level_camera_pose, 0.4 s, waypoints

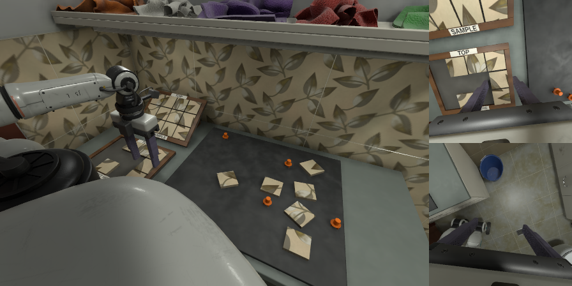R 477 257 -170, 0 100 0, 56 0 -83, 128. L -224 428 464, 0 100 0, 90 0 -43, 70. Base. Head 56 38. Camera 477, 0 61 79, 100 0 0
R619564208500600500556500417128 L444607366500600500590500457070 B500500500 E500500

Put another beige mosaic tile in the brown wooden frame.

L482604358500600500590501456070
